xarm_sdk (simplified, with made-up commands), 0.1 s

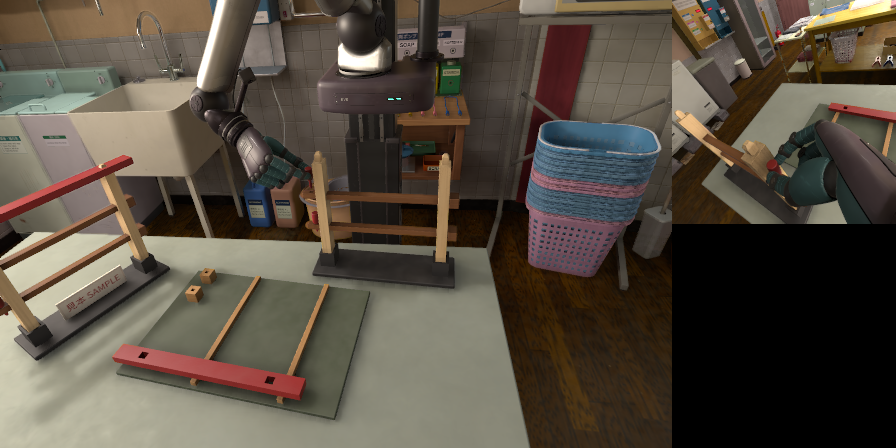R 418 -71 230, -28 75 -60, 96 26 -11, 0, tips 23 39 124, 23 65 126, 5 36 72, -10 40 66, -21 39 59. Base. Camera 1118 176 590, -81 -22 -55, -21 97 -8
arm.set_servo_cartesian([418.1, -70.8, 229.8, -169.4, -52.2, 97.0])
arm.set_gripper_position(0)
arm.move_thumb(23.0, 39.5, 124.0)
arm.move_index(23.2, 64.8, 125.7)
arm.move_middle(5.3, 35.7, 72.0)
arm.move_ring(-9.8, 40.1, 66.5)
arm.move_little(-20.8, 39.3, 59.5)
base.move(0.0, 0.0, 0.0)

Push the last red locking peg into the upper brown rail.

arm.set_servo_cartesian([418.2, -70.8, 223.3, -169.5, -52.5, 97.1])
arm.move_thumb(23.4, 43.9, 122.6)
arm.move_index(22.5, 59.3, 124.3)
arm.move_middle(5.3, 35.8, 72.0)
arm.move_ring(-9.8, 40.1, 66.6)
arm.move_little(-20.5, 39.3, 59.5)
base.move(0.0, 0.1, 0.0)
